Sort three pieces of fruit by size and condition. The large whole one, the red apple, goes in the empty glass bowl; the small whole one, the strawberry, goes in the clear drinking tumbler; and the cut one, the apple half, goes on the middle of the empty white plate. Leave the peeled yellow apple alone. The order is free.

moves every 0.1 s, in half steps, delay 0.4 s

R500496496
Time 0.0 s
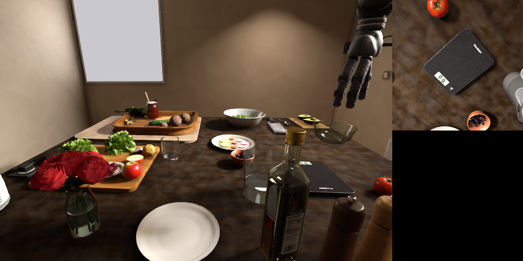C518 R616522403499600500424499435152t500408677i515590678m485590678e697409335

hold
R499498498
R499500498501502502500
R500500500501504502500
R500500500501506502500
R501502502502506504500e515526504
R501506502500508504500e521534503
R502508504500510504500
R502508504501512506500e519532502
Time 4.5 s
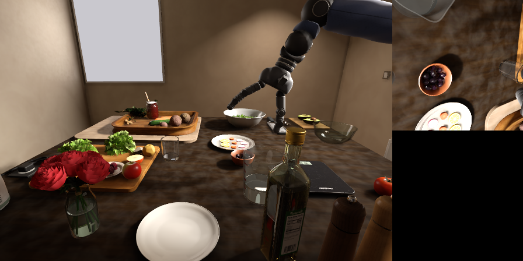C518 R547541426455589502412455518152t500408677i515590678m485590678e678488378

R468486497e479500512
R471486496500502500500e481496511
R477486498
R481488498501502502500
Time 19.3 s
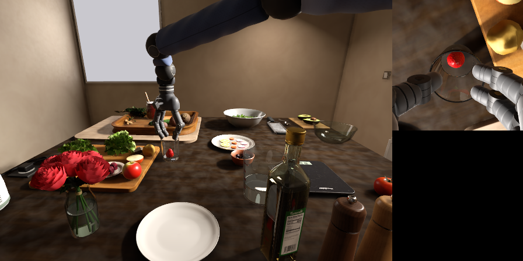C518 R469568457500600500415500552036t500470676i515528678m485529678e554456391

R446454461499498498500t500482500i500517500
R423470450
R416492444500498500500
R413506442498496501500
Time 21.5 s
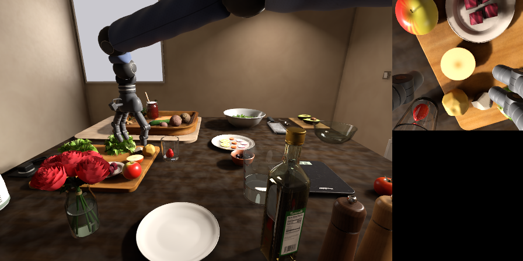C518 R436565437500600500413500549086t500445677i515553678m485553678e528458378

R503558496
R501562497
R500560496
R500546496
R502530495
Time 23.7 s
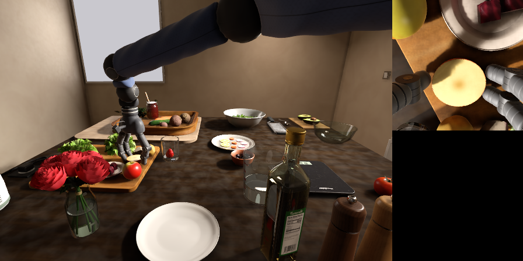C518 R436586437500600500413500549064t500456677i515543678m485542678e526471379

Rt500501500i500499500m500499500
Rt500505499i500498499m500497499
Rt500509498i500496498m500494498
Rt500511497i500493498m500492498
Rt500509498
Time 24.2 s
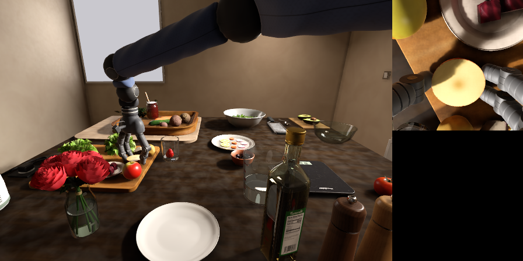C518 R436586437500600500413500549057t500459677i515538679m485539679e526471379

Rt500509498
Ri500493499
hold
hold
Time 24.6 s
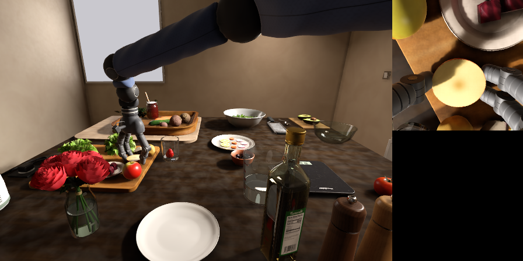C518 R436586437500600500413500549054t500461676i515538678m485538678e526471379

hold
hold
R500496496
R500494496
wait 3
R502478495e487496491
R502456495e489480492
R507428486500496500500e504460498
R515412475500490500500e518448505
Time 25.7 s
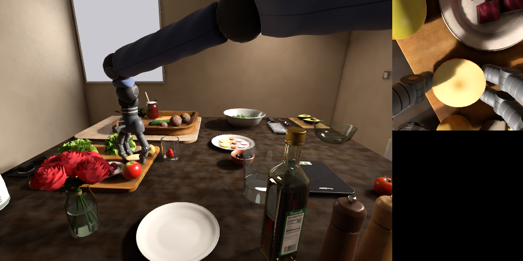C518 R436585437500600500413500549054t500461676i515538678m485538678e526471379

R524412458500486500500e539438513
R534420440500482500500
R542438425499480498500
R547452416497478499500
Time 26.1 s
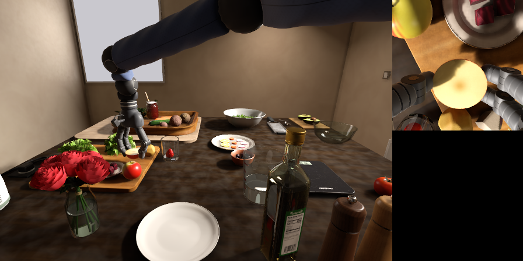C518 R437575436500600500412500547052t500462676i515537678m485537678e531460381

R546466410497478499500e560462516
R548474409497476499500
R550480405497474499500
R553486406497474499500e552482513
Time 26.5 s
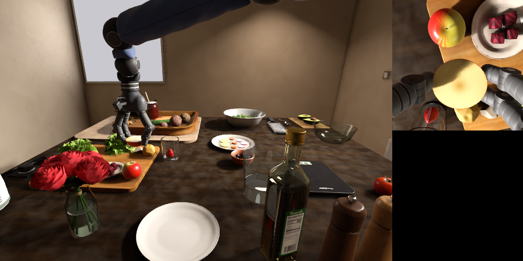C518 R445560423500600501406499535052t500462676i515537678m485537678e547446386

R553490406497474499500e546482509
R550494405497474499500e541488507
R550498405497474499500e537494507
R550500405499474498500e534496506
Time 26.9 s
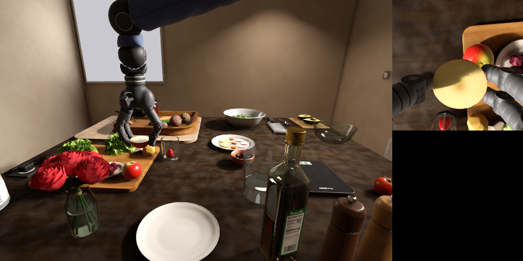C518 R457555402499600501401499515052t500462676i515537678m485537678e562439389

R550504405497476499500e529498506
R550508405497476499500e529500506
R550512408497476499500e523504507
R551520407499478498500e516508506
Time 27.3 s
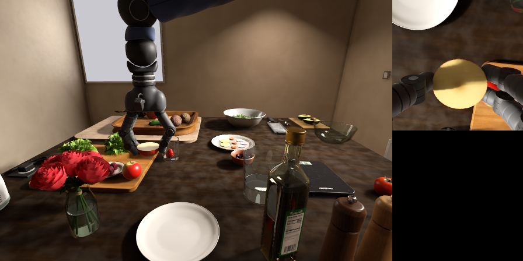C518 R467555385499600501400500498052t500462676i515537678m485537678e571435390

R548530413499480498500e511516508
R542542420497482499500e504526509
R533550438497484499500
R522552458497488499500
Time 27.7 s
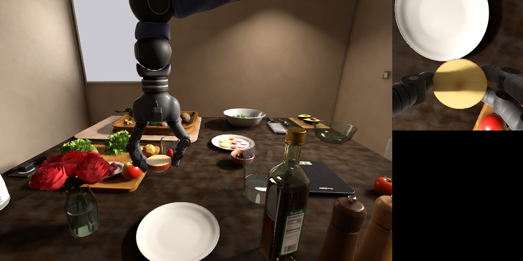C518 R478558366500600501402500480052t500462676i515537678m485537678e576434391

R511542477499492498500
R506528488500496500500
R501512493
R500502496
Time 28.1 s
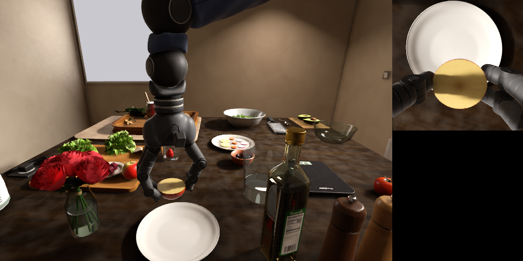C518 R487568351500600500405500468052t500462676i515537678m485537678e576440393

hold
hold
hold
hold
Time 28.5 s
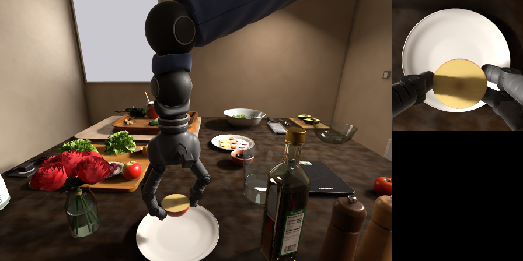C518 R488573349500600500406500465052t500462676i515537678m485537678e575443394

R499496498
hold
R499498498
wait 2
R498496496
R499504498
R503518501e502512504
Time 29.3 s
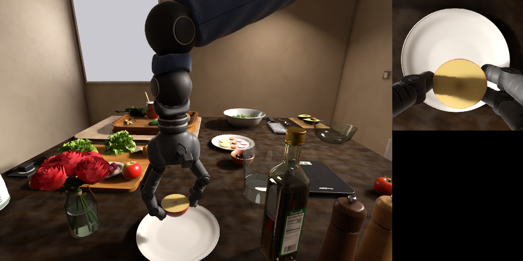C518 R488573350500600500406500465052t500462676i515537678m485537678e575443394

R505536502e501522506
R504548500500498500500e497534508
R502548499e492538506
R499538498e494532505
R501530497e498526505
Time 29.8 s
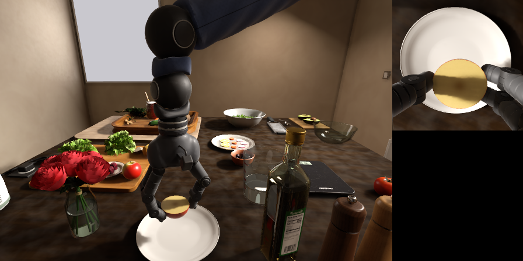C518 R488576350500600500406500465052t500462676i515537678m485537678e574445394

R503520496
R501508497
hold
R498498496
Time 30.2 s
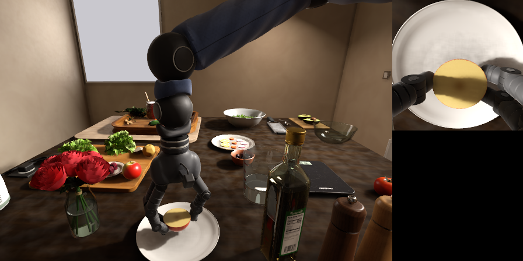C518 R488587351500600499407500464052t500462676i515537678m485537678e572452395

hold
hold
Rt500504500i500496500m500497500
Rt500499500i500499500m500499500
Rt500498500i500502500m500502500
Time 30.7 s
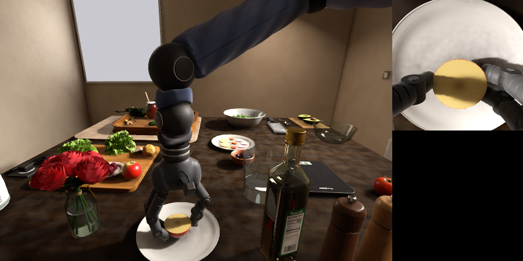C518 R488589351500600500407500464052t500462676i515537678m485537678e572453395

Rt500498500i500503500m500503500
Rt500497500i500504500m500504500
Rt500492500i500508500m500508500
Rt500491500i500508500m500508500
Ri500506500
Rt500497500
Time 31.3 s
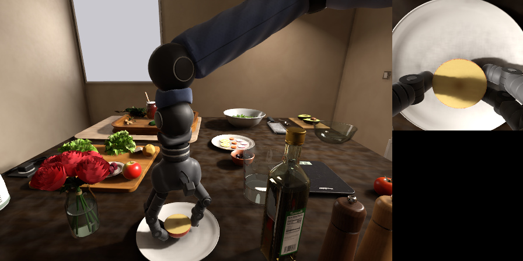C518 R488589351500600500407500464058t500459676i515540678m485540678e572453395

hold
hold
hold
R501478497t500494500i500506500m500506500
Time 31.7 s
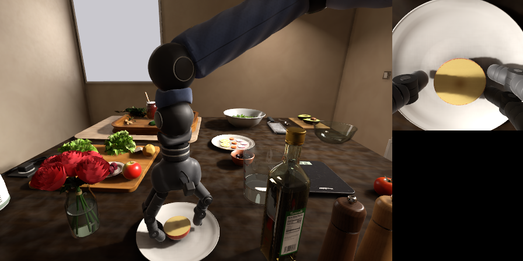C518 R488589351500600500407500464074t500451676i515547678m485547678e572453395

R500456500
R500430509500496500500e524456495
R499412521500490500500e532444492
R496412544500486500500e539448493
R498426565502484499500e542460496
R498448585502484499500e539472497
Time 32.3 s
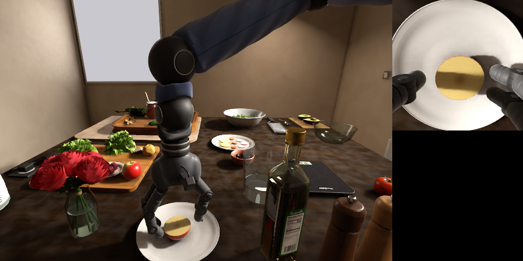C518 R488581352500600500407500463084t500445676i515552678m485552678e575447395

R497468597500482500500
R491480602500480500500
R485486600502478499500
R472488595502478499500e480494496
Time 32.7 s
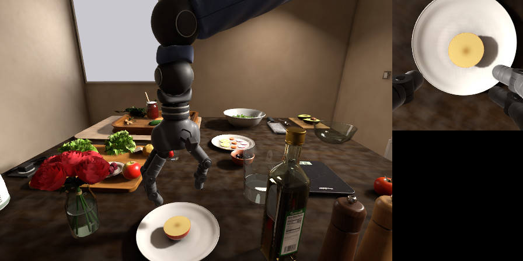C518 R488566362500600500411500454085t500445676i515553678m485553678e583437393

R456488589502478499500e462494494
R437488578504478500500e440498491
R423490563504478500500e425500487
R412488548503480501500e410504483
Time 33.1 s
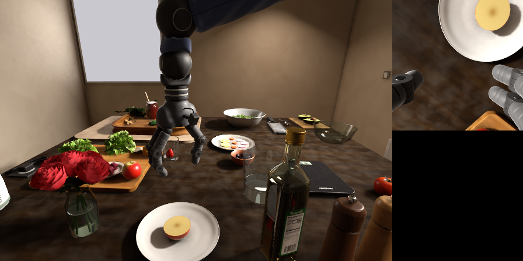C518 R485562385500600499419499441085t500445676i515553678m485553678e585436393

R405490538503482501500e404508479
R402492531503482501500e399512474
R403496524503482501500e398516471
R414502519503486501500e408520473
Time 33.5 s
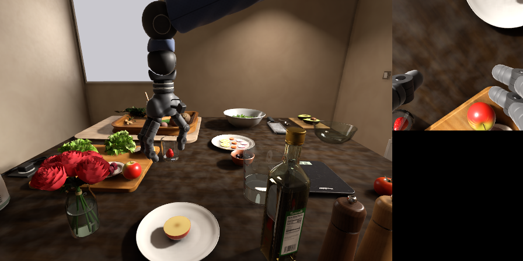C518 R471560401500600499430500429085t500445676i515553678m485553678e570435390

R432510515503490501500e423524477
R456514510
R479516503503498501500
R493508499
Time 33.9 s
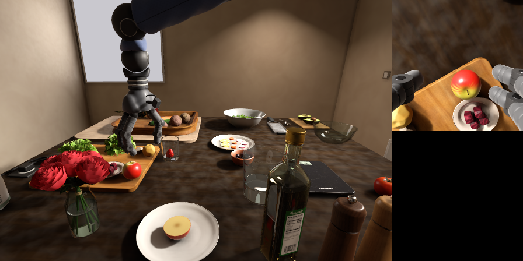C518 R450559408501600499440500420085t500445676i515553678m485553678e549437384

R498500496
hold
hold
R496518497500498500500
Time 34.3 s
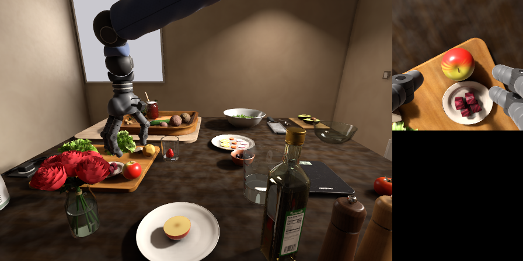C518 R442562411501600500443500418085t500445676i515553678m485553678e542440382

R497540499
R497560499
R499568498501500502500e494572516
R501562497e496570515
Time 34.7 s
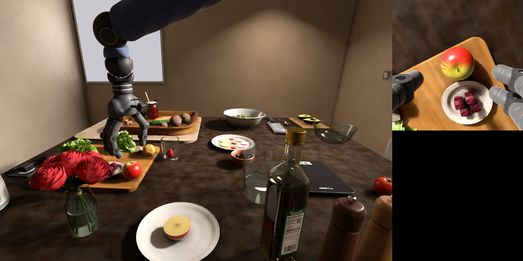C518 R442563411500600500443500418085t500445676i515553678m485553678e542441382

R503552496
R500530496
R500518496
R500506496
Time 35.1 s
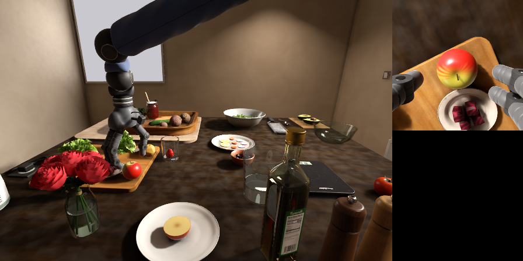C518 R441576411500600500444500417085t500445676i515553678m485553678e541453384

hold
hold
hold
R501498497t500506500i500495500m500495500
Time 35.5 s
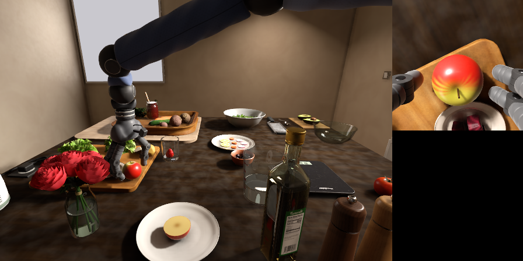C518 R441583411500600500444500417085t500445676i515553678m485553678e540456385

hold
Ri500495500m500495500
Rt500505500i500495500m500495500
Rt500505500i500495500m500495500
Rt500505500i500495500m500495500
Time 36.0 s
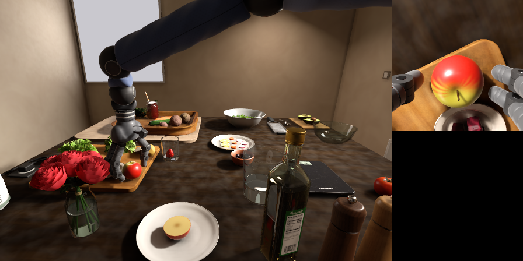C518 R441583411500600500444500417079t500449676i515550678m485550678e540456385

Rt500505500i500495500m500495500
Rt500505500i500495500m500495500
Rt500505500i500495500m500495500
Rt500505500i500495500m500495500
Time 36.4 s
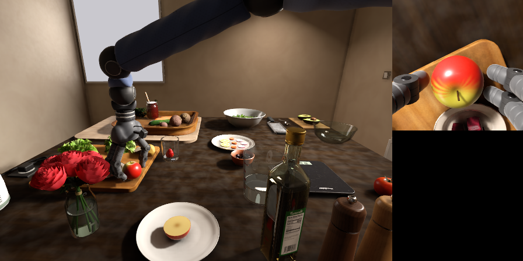C518 R441583411500600500444500417067t500455676i515544678m485544678e540456385

Rt500501500i500495500m500495500
Ri500500501m500499500
Rt500504500i500498500m500498500
Rt500509498i500496499m500496499
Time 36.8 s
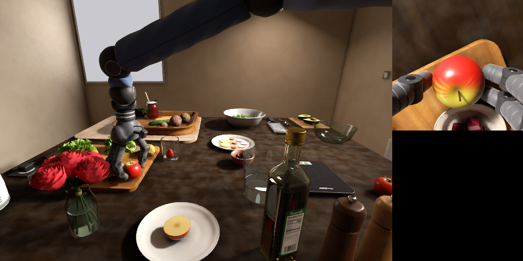C518 R441583411500600500444500417058t500459677i515539678m485539678e540456385

Rt500511498i500493498m500493499
hold
Rt500510498i500492498m500491498
hold
Ri500492499
R499496498m500492499
hold
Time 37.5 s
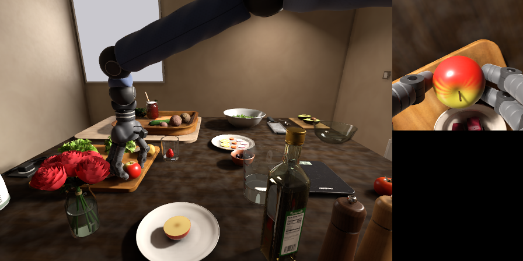C518 R441583411500600500444500417056t500461676i515538678m485539678e540456385

R501484497
R501466497
R507438501
R520414506
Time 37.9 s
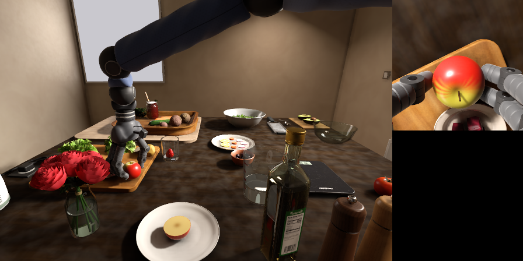C518 R441583411500600500444500417055t500460676i515538678m485538678e540456385

R542408513500502500500e540448505
R566418522e559452512
R583436530500502500500e572462517
R592450536500504500500e582472519
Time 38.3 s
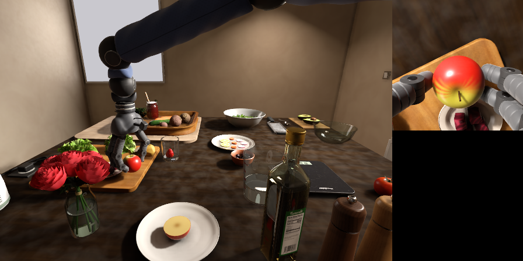C518 R444569413499600501444500417055t500460676i515538678m485538678e545449385

R598464538e582482519
R599472537501502497500e581488517
R602478538502504499500e585492515
R601484536e586496513
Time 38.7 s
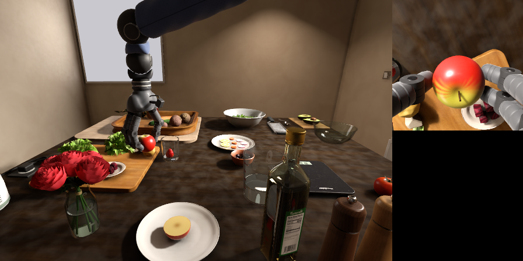C518 R460558419499600501442500418055t500460676i515538678m485538678e562439389

R603488540502504499500e585500511
R605492539e584502509
R604496537502504499500e583506507
R602496538e580508504
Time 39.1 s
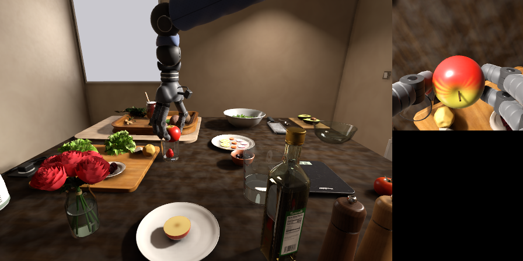C518 R482554428498600502440500420055t500460676i515538678m485538678e582436393

R603496540502504499500e578508501
R605494539502504499500e579508498
R604496537502504499500e576512497
R604496537502504499500e573514496
